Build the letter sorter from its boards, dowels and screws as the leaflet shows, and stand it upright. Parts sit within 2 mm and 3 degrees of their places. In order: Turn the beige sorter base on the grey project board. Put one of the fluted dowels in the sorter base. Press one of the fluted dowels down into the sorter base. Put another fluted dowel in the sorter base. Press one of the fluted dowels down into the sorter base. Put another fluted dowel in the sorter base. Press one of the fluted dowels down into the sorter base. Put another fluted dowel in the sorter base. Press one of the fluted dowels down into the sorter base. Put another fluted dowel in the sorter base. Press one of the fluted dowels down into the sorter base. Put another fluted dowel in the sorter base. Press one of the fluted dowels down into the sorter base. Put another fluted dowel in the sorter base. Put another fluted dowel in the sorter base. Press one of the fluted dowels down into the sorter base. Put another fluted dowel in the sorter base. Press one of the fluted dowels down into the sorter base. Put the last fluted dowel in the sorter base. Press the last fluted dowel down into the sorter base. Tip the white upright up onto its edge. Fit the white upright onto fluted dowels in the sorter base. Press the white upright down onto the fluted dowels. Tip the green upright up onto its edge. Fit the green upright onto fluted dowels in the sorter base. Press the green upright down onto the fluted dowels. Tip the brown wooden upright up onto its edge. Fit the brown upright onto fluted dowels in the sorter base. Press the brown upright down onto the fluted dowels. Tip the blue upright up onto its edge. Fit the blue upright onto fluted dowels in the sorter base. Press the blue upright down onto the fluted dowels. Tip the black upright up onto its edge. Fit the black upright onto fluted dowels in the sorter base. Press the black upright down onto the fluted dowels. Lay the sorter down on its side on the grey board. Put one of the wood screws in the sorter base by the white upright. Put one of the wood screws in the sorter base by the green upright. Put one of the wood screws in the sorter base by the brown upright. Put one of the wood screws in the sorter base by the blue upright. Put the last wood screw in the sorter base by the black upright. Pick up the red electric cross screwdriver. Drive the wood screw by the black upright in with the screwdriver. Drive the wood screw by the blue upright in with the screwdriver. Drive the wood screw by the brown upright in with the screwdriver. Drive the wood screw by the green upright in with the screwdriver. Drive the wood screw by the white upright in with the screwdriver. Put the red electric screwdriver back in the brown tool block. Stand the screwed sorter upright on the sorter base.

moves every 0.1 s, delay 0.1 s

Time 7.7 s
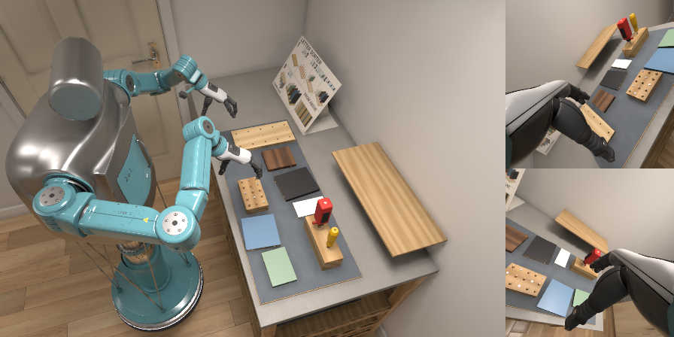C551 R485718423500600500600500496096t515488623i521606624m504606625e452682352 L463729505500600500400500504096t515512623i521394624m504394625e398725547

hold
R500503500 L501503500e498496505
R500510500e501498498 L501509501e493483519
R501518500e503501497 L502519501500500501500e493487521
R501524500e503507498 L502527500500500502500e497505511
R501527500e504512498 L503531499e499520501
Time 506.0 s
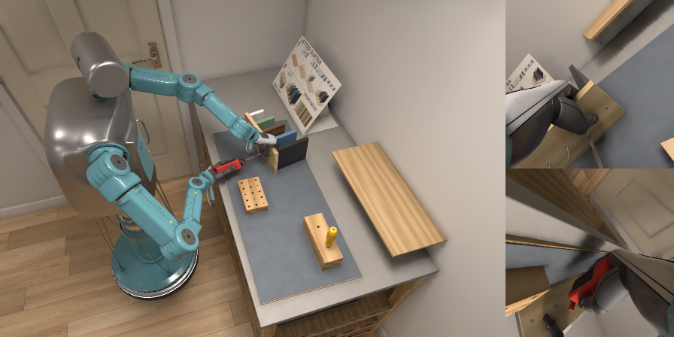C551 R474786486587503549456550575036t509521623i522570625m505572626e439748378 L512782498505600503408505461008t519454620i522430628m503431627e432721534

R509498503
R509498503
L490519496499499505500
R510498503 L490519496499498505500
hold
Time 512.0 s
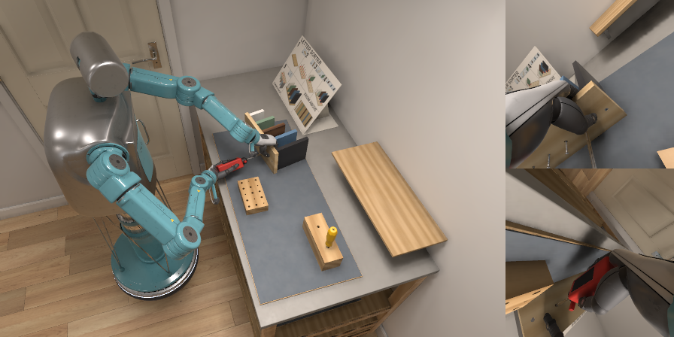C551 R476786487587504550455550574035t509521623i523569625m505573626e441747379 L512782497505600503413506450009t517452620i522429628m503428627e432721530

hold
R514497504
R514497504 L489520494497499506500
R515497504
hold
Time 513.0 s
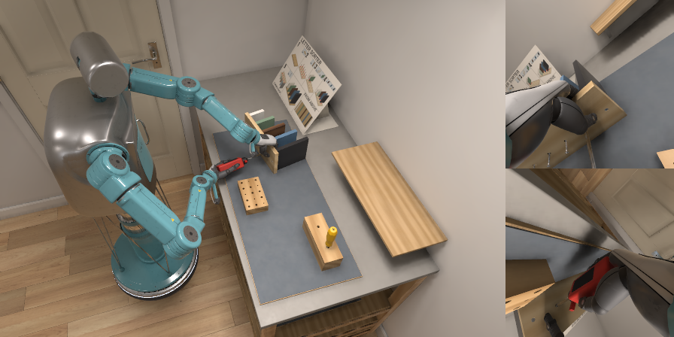C551 R477786487586505550454550574035t509521623i523569625m505573626e441746379 L512782497504600503414505449009t517452620i522429628m503428627e432721529

hold
R514497504
hold
R514497505
hold
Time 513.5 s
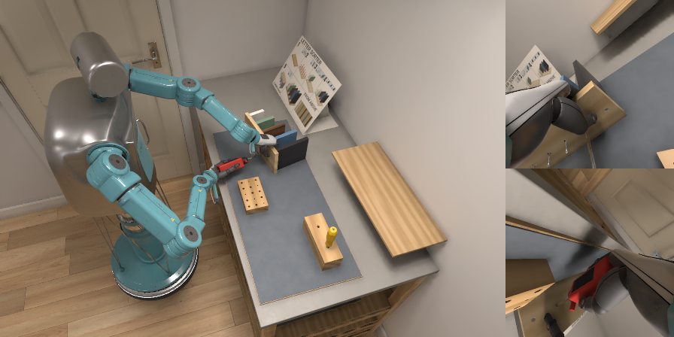C551 R477786487586505550454550573035t508521623i523569625m505573626e441746379 L512782497504600503414505449009t517452620i522429628m503428627e432721529

L489520493
R514496504
hold
R515497504502501500500
Rt510537488i497476492m499484495
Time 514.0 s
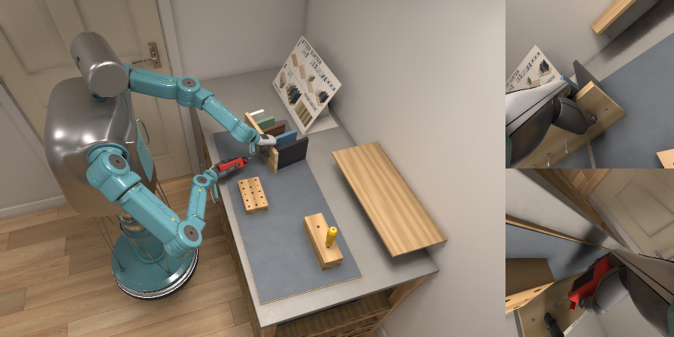C551 R477785488586505550454550573035t508521623i523569625m505573626e442746379 L512782497504600503414505449009t516452620i522429628m503428627e432721528

hold
R515496505
hold
hold
R515496505
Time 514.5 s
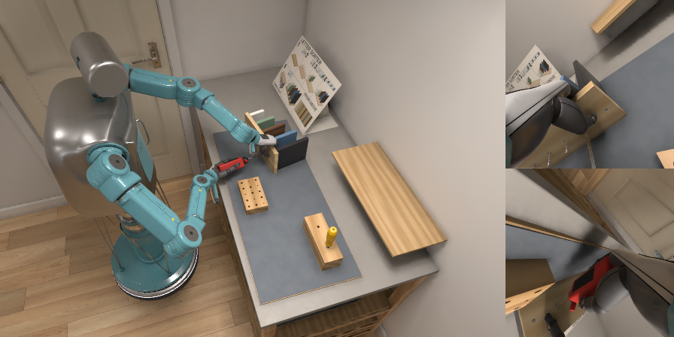C551 R477786488586505550454550574035t508521623i521569625m504573626e442746379 L512782497504600503414505449009t516452619i522429628m503428627e432721528

hold
R515496505 L489520492
R516496505
hold
hold
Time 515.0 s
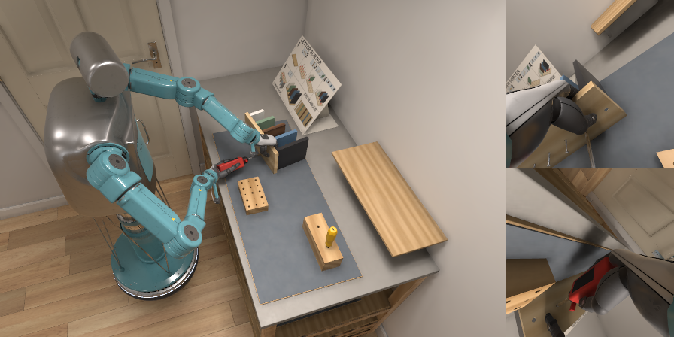C551 R477786488587505550454550574035t508521623i521569625m504573626e442746380 L512782497504600503414505449009t516452619i522429628m503428627e432721528

R516495505
R516495505502501500500 L489519492
L489519492497500505500
hold
R516496505
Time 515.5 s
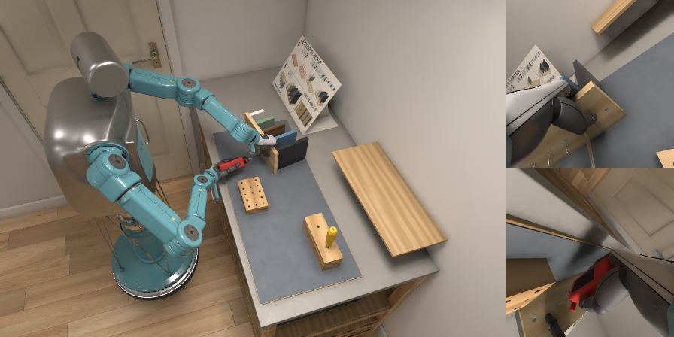C551 R477786488587506550454550574035t507521623i521569625m504573626e442746380 L512782497504600503414505449009t516452619i522429628m503427627e432721528

R516496505
hold
R517495505
hold
L489519491
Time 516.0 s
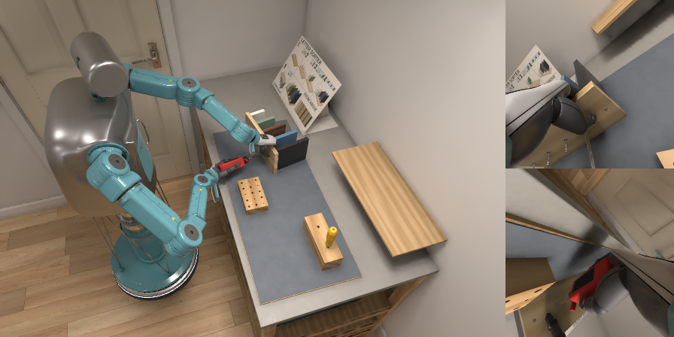C551 R478786488587506550454550574035t507521623i521569625m504573626e442746380 L512782497505600503414505449009t516452619i522429628m503427627e432721529

hold
R517496505
hold
hold
R516495505
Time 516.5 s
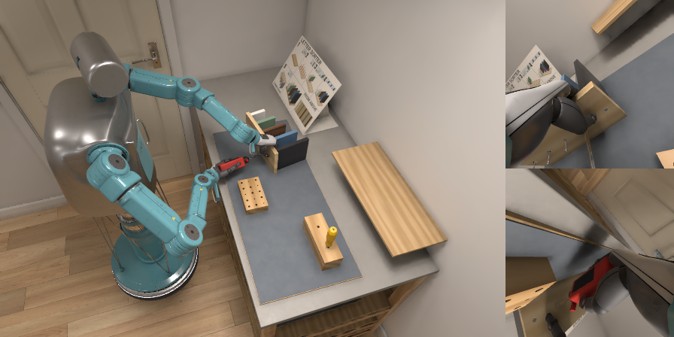C551 R478786488586506550454550574035t507521623i521569625m504573626e442746380 L512782497505600503414506449009t516452619i522429628m503427627e432721528

hold
hold
hold
hold
hold
